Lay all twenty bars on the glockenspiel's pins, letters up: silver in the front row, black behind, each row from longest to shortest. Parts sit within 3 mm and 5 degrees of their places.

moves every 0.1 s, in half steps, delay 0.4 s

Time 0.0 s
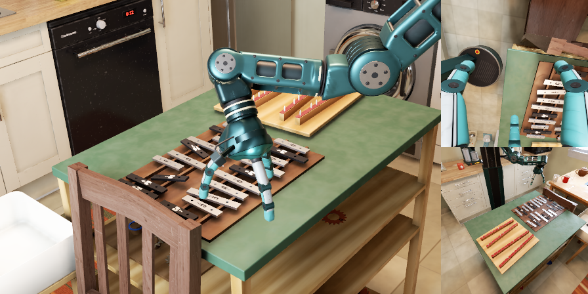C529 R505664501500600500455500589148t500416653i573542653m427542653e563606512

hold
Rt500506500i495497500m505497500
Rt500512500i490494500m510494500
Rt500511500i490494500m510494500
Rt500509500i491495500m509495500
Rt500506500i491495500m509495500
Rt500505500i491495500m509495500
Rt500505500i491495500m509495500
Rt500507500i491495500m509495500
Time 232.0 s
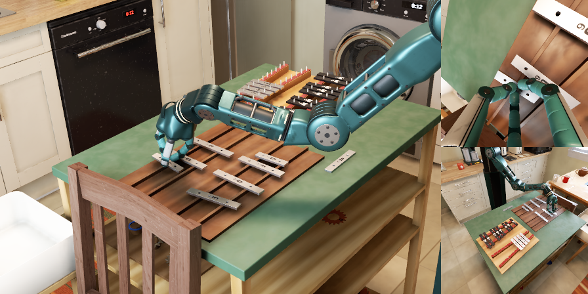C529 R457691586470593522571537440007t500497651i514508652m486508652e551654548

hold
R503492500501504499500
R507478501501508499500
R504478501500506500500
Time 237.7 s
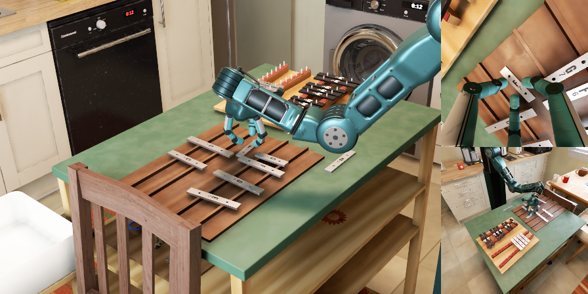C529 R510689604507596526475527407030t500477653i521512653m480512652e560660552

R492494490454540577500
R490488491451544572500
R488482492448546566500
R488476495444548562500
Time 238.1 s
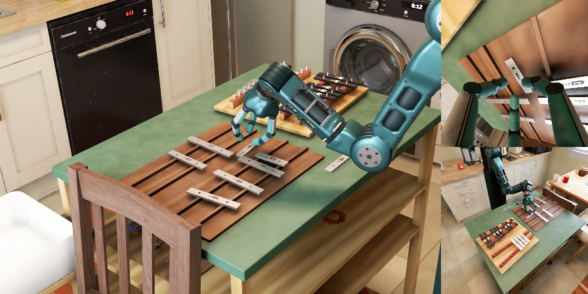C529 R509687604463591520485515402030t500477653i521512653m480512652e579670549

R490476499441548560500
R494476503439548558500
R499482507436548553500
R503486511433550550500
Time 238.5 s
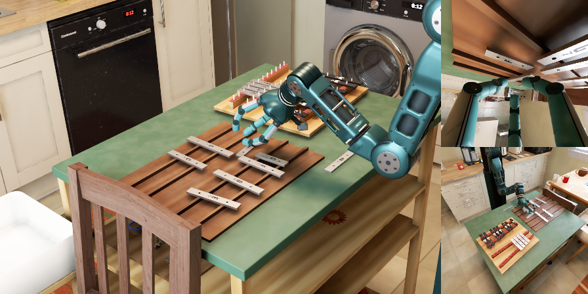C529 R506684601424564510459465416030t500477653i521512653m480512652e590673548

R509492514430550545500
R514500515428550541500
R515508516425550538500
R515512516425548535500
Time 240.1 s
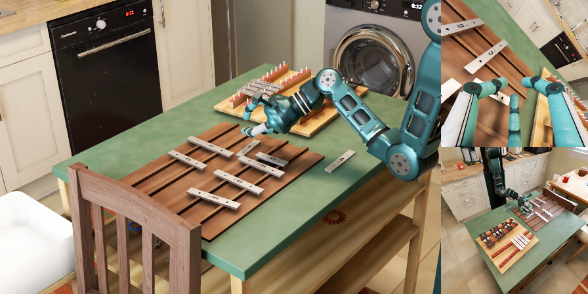C529 R510683608434556550554489583030t500477653i521512653m480512652e597675547

R497512494423502469500
R494514500448478456500
R492512503477458460500
R493510505499450475500
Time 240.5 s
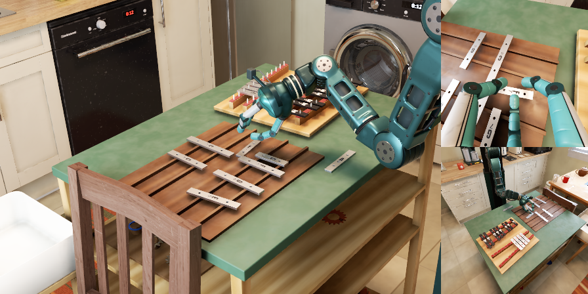C529 R509683605440579516569541559030t500477653i521512653m480512652e591672557

R497512503507454490500
R499510501506464500500
R500506503503478503500
R500502503501490501500
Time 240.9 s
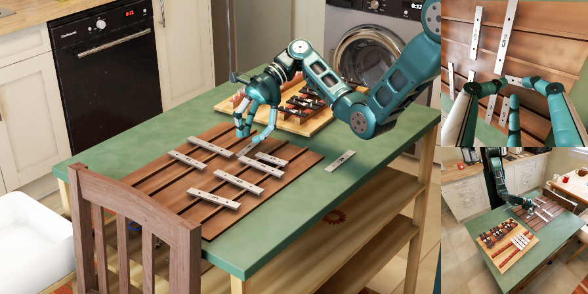C529 R508686603466591475575542551030t500477653i521512653m480512652e578661575

hold
hold
R499512499501504501500
R497522500501506501500
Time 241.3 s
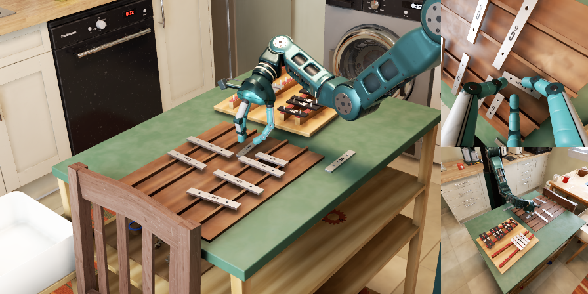C529 R508688604476593471561538570030t500477653i521512653m480512652e572653581

R500524500
R500520500
hold
hold
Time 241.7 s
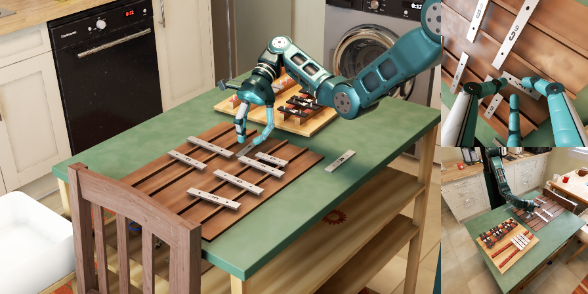C529 R508689604476593471559538571030t500477653i521512653m480512652e572654581

hold
Rt500505500i495497500m504498500
hold
Rt500505500m504498500
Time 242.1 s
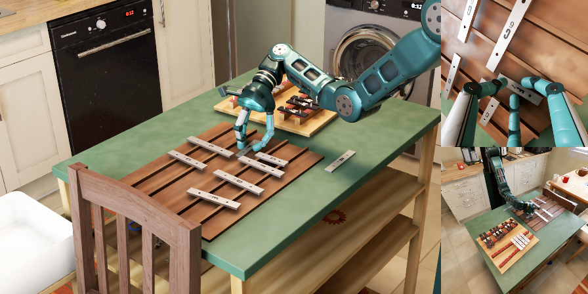C529 R508693604475593472560538570030t500477653i520512653m480512652e573655580

Rt500505500i495497500m504498500
Rt500505500i495497500m504498500
Rt500505500i498499500m501500500
Rt500505500i500500499
Rt500505500
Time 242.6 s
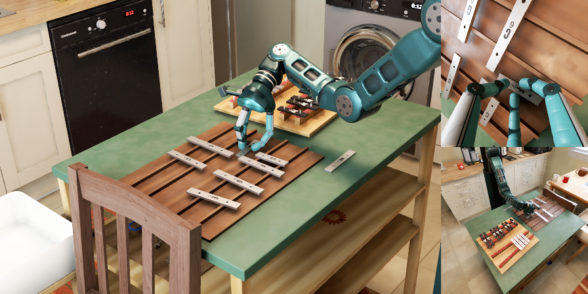C529 R508693604475593472560537570021t500482653i516509653m483510652e573655580

R500502500t500505500
Rt500505500
hold
Rt500504497i493496497m507496497
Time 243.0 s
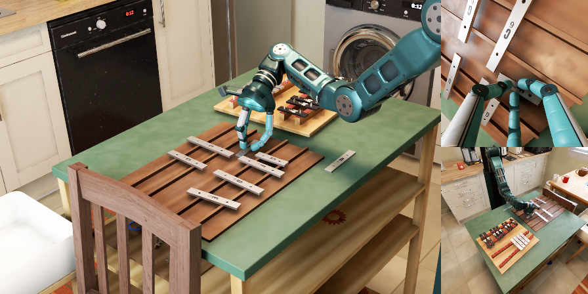C529 R508693604475593472560538570015t500488653i514508653m484509653e573655580

Rt500503497m508496497
Rt500504498i492495497m509495497
Rt500503499i491495496m509495496
Rt500503499i490494495m510494495
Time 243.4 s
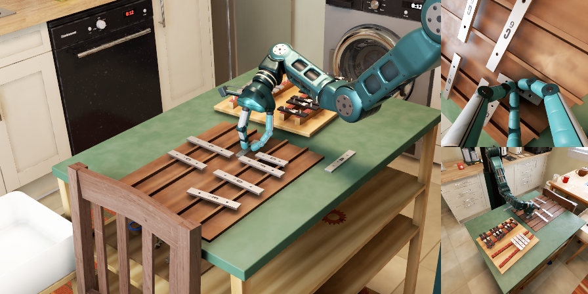C529 R508693604475593472560538570012t500493653i515508652m484509653e573655580

Rt500503498i489494494m511494494
Rt500503498i488493493m512493493
Rt500503498i487493493m513492493
Rt500503498i486492492m514492492
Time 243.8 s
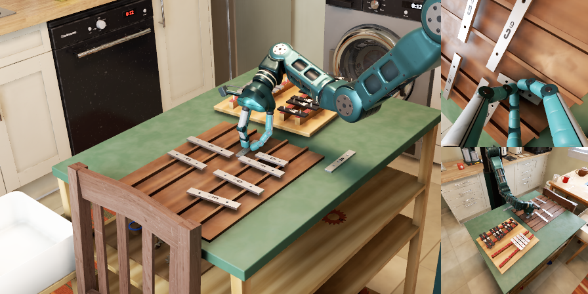C529 R508693604475593472560537570006t500498650i513508652m485508653e573655580

Rt500503498i485491491m515491491
Rt500503498i484491490m516491490
Rt500503498i483490490m517490490
Rt500503498i482490489m518489489
Rt500503498i481489488m519489488
Rt500503498i480488487m520488487
Rt500503498i479488486m521488486
Rt500503498i478487486m522487486
Rt500503499i477487485m523487485
Rt500503499i476486484m524486484
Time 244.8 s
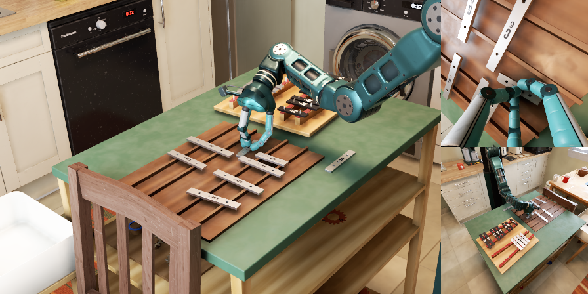C529 R508693604475593472560537570008t500506645i513508652m485508652e573655580

Rt500502498i475486483m525485483
Rt500502498i475485482
Rt500501499
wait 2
R499484501
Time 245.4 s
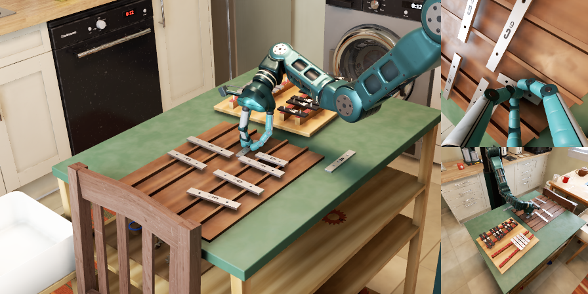C529 R508693604475593472560537570011t500510642i513508652m485508652e573655580

R500464506500502500500
R500444521500508500500
R502438542500516500500
R502444569500538500500
R503460589500562500500
R502476593501572501500
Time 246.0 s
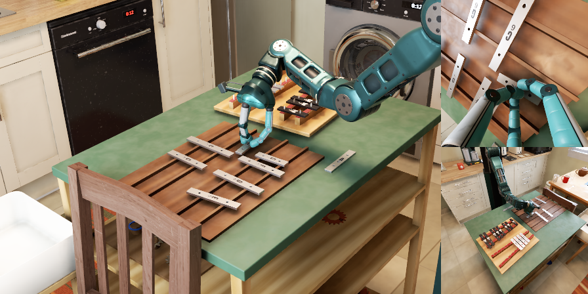C529 R508690604475593472561537570011t500510642i513508652m485508652e572654581

R502488588501574501500
R503496583503576500500
R501498582503576500500
R500500581503576500500
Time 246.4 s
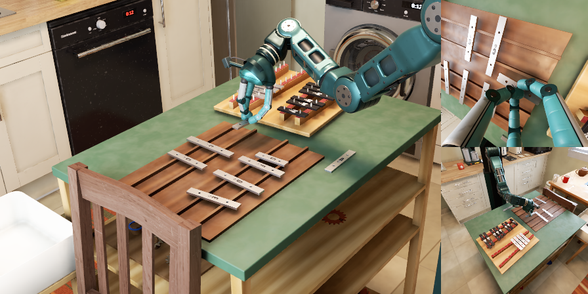C529 R508679616470593478574537556011t500510642i513508652m485508653e574651586

R500502581503576500500
R500502581503572500500
R500500581503566500500
R498500577503556500500
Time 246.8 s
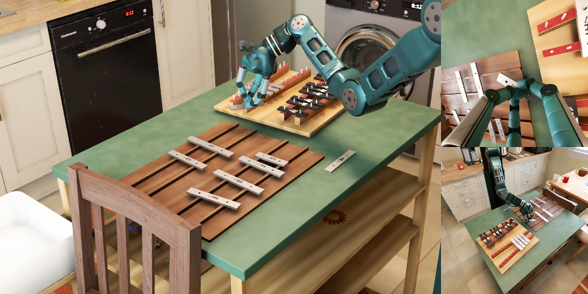C529 R508677638463593500593537502011t500510642i513507652m485508653e577654585

R498504568503546500500
R500512548503530500500
R500516527503518500500
R501512511
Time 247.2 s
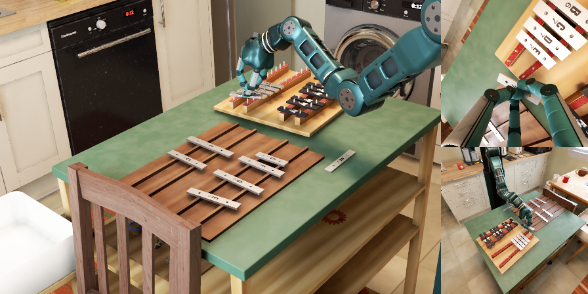C529 R509677654467593517584537460011t500510642i513507652m485508653e575652585

hold
hold
hold
R500504500
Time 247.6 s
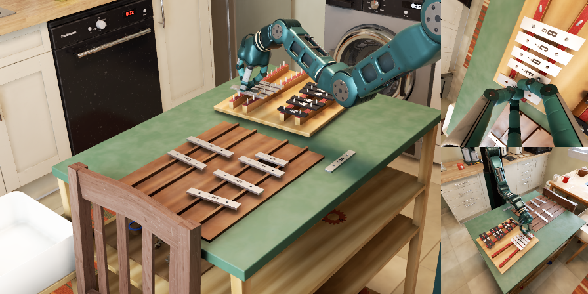C529 R509679667474593527568537437011t500510642i513507652m485508653e572648588

R503508500499500499500
R503510500
R501510501
R500512500
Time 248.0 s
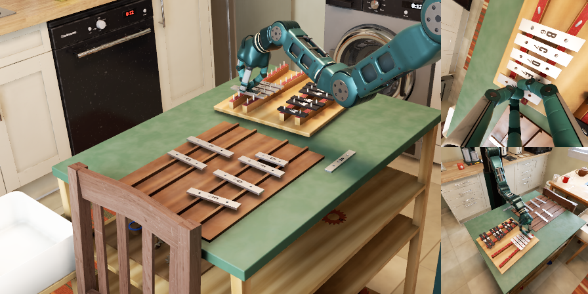C529 R509679668474593527567538436011t500510642i513507652m485508653e572648587

R500512500
R500512500m526485482
R500512500
hold
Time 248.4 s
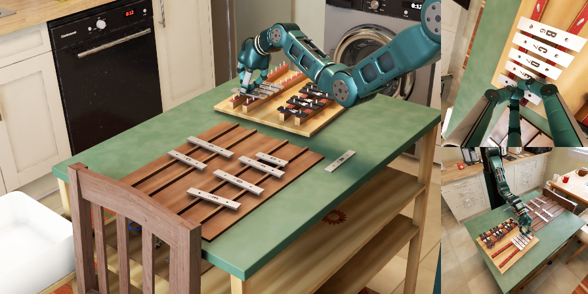C529 R509681668474593527567537436011t500510642i513507652m485508653e572648588

hold
hold
Rt500496503i478487485m523487485
Rt500485507i489494492m512493492
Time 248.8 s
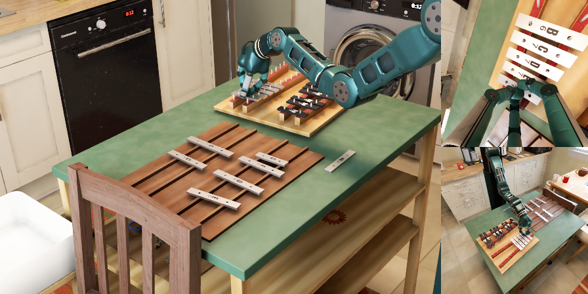C529 R509684668474593527567537436011t500510642i513507652m485508653e572649587

Rt500475508i502501498m499500498
Rt500474508i507504500m494503500
Rt500480505i508505501m494504501
Rt500490501
Ri503502501
hold
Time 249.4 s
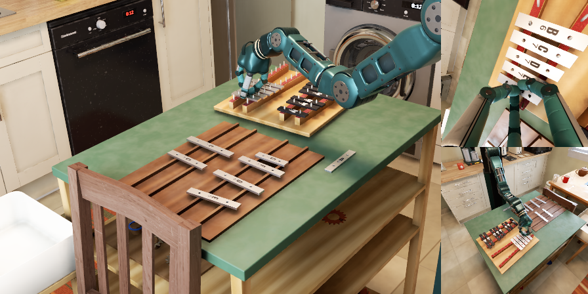C529 R509684668474593527567537436007t500497648i513508651m485508652e572649587

Rt500498501i502501501
Rm501500500
R500494500t500499501
R500478500i503502501
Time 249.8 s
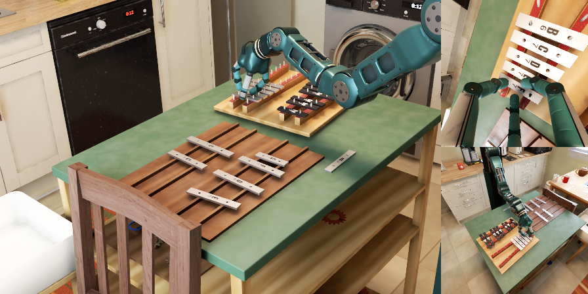C529 R509684668474593527567537436028t500478652i519511652m480512653e572649587

R500458500i501501501
R500444500
R500444500i499499500
R500452500
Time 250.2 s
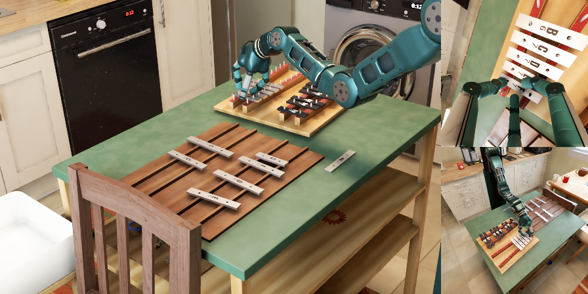C529 R509683668475593527567537436030t500476653i520512652m480512653e572649587

R500470500
hold
hold
hold
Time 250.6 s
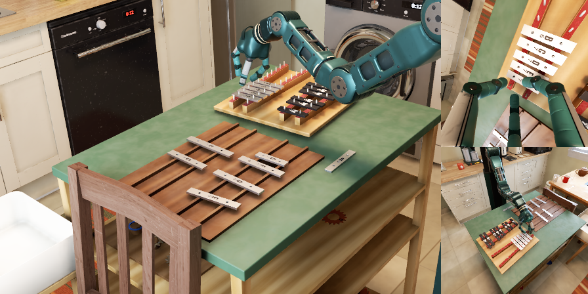C529 R509672668474593527567537436030t500477653i521512653m480511653e571647589

B499500497
B496500489
B491500477
R503498500 B486500465
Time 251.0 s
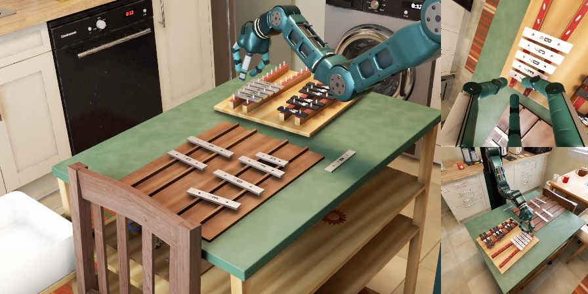C529 R509669668475593527567537436030t500477653i520512653m480511653e570646590

R506496500 B482501454
B479501443
R503498500 B476501436
B473502430
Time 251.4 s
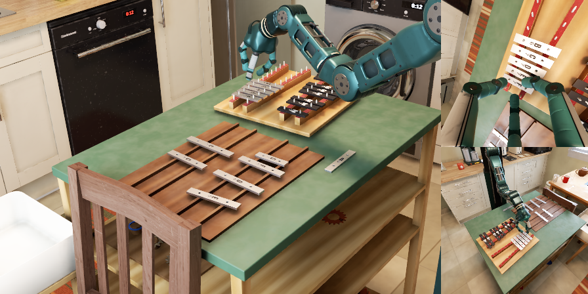C529 R516670670476593528565537433030t500477653i520512653m480511653e573645589

B471502425
R501498499 B470502423
R501498499 B470502422
B470502422
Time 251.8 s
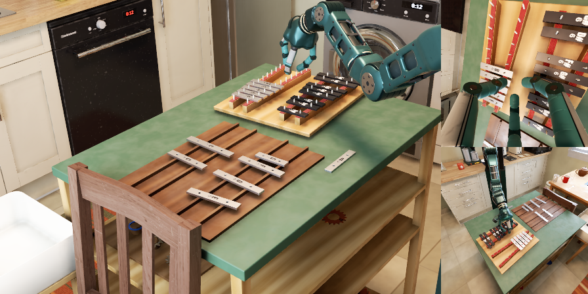C529 R548669676481593531552537423030t500477653i520512653m480511653e589645587

B471502425
B473502430
B476502437
B479502446
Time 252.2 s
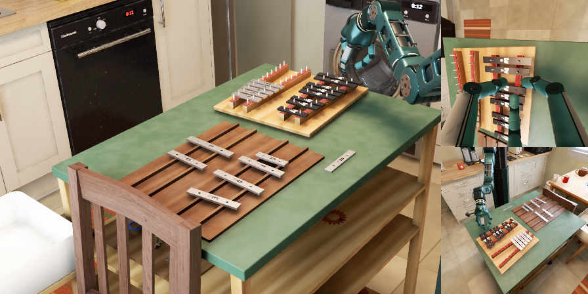C529 R586669676488593535535537414030t500477653i520512653m480511653e610645579

B483501457
R496502502 B487501468
B491501479
B496501489
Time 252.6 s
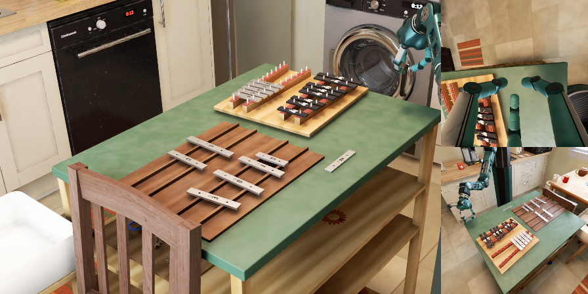C529 R629669666496593537514537408030t500477653i520512653m480511653e627645568

R497500503 B505501494
B517501487
R500504506 B530500474
R506506505 B542499460
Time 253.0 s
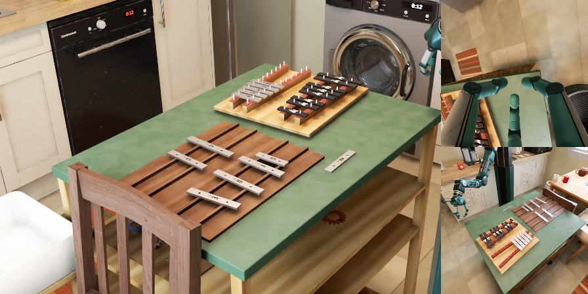C529 R643669659499593537506537407030t500477653i520512653m480511653e635645561

R509506505 B552498452
B558498449
R504502501 B562497446
B562497445
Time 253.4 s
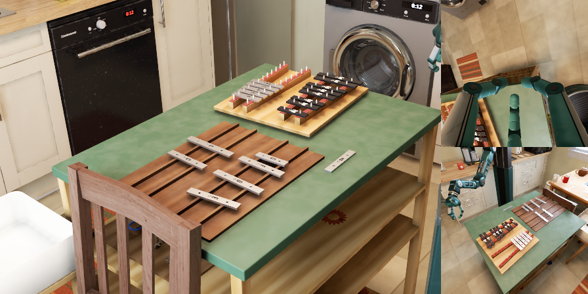C529 R650668664501593537503537407030t500477653i520512653m480511653e639645567

B559497448
B552498455
B543498463
R496496496 B531499472
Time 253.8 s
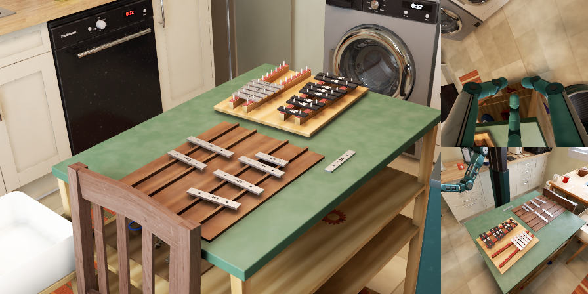C529 R692669683507593536488537408030t500477653i520512653m480511653e661645585

B517499484
R491494498 B506499499
B503499517
B505500536
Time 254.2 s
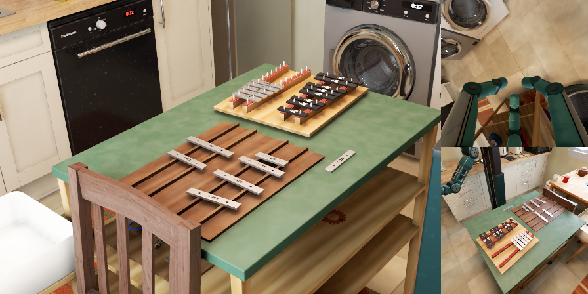C529 R725670693511593535476537410030t500477653i520512653m480511653e683645600

R497502503 B508500551
B510500560
R499504504 B511500564
R497498500 B510500562
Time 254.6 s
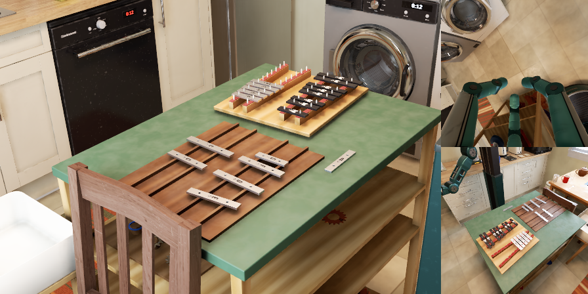C529 R724669695511593536477537410030t500477653i520512653m480511653e687645604

B509500554
B507500539
R504500498 B504500522
hold
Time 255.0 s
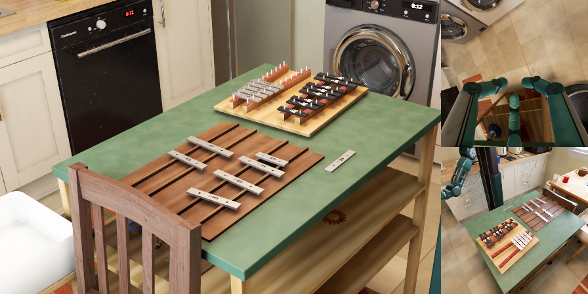C529 R695670712504593537494537407030t500477653i520512653m480511653e676645613

R506498497 B500500501
R503498497 B500500501
B501500504
B501500507
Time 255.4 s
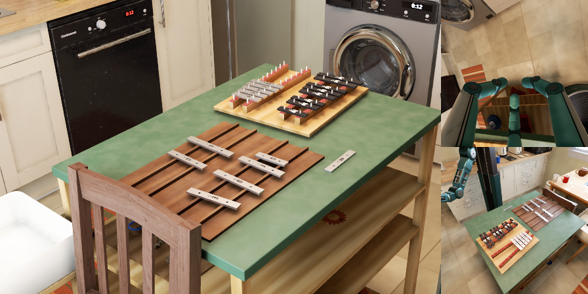C529 R677669718501593537503537407030t500477653i520512653m480511653e666645619

B501500509
B502500510
B502500511
B502500513
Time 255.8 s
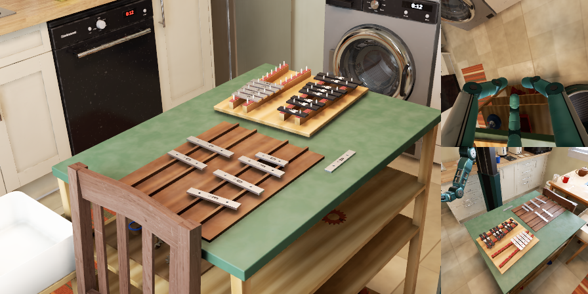C529 R676669718500593537504537407030t500477653i520512653m480511653e666645619

B502500514
B503500515
B503500515
B503500516
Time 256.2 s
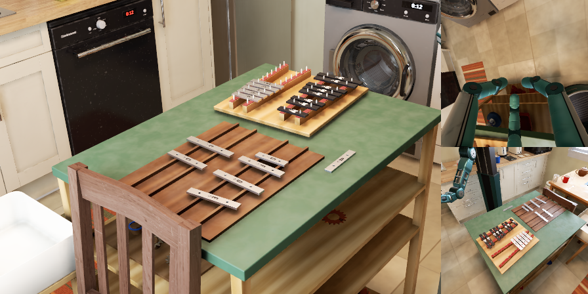C529 R671669719499593537507537407030t500477653i520512653m480511653e664645620

B503500517
B503500518
B503500518
B503500517
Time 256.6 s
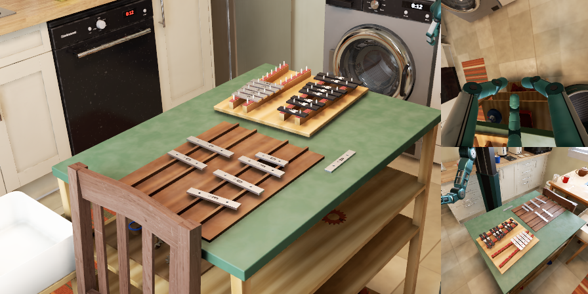C529 R664669721498593537510537408030t500477653i520512653m480511653e661645622

B503500517
B503500517
B503500517
B502500516
